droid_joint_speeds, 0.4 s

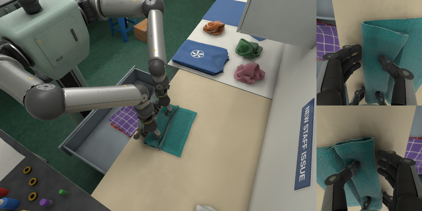R joints 98 10 -121 80 -60 12 -18, 575 -53 806, 1 3 -100, -100 1 -1, 37, tips 0 -29 145, 23 26 146, 0 26 146, -23 26 147. L joints 98 17 -120 87 -62 9 -20, 561 96 807, 0 -1 -100, 100 1 0, 37, tips 0 29 145, 23 -26 146, 0 -26 146, -23 -26 146. Torso joints 691. Base. Camera 832 -357 1592, -32 49 -81, 87 49 -4

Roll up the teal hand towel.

[0.00, 0.03, 0.01, 0.08, 0.00, -0.04, 0.04, 0.72, 0.000, 0.000, 0.000, 0.000, 0.000, 0.000, 0.000, 0.000, 0.000, 0.000, 0.000, 0.000, 0.03, 0.00, -0.06, 0.07, 0.06, 0.00, 0.06, 0.72, 0.000, -0.003, 0.000, 0.000, 0.000, 0.000, 0.000, 0.000, 0.000, 0.000, 0.000, 0.000, 0.004, 0.000, 0.000, 0.000]
